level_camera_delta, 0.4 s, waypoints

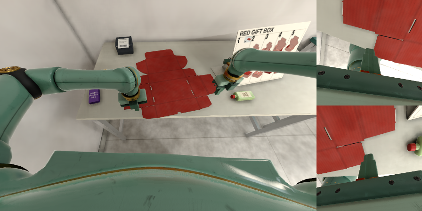R 321 469 337, 1 100 1, 98 -1 21, 0. L -107 471 241, -1 100 0, 98 1 20, 0. Base. Camera 537, 0 88 48, 100 0 0

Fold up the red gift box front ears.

R502548499500500500501 L500549503500499500500 B500500500
